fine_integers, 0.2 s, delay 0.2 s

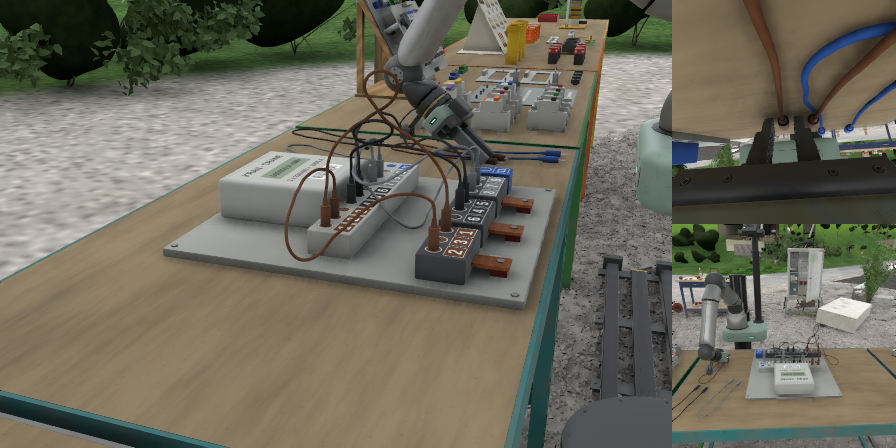R 407 -11 816, -76 13 -63, -17 -99 0, 22. Base. Camera 195 1307 1170, 34 -87 -35, -93 -36 -1
40654,-1120,81631,-27650,2307,13095,2150,0,0,0

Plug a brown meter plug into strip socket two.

40681,-1123,81878,-27681,2322,13089,0,2,15,0
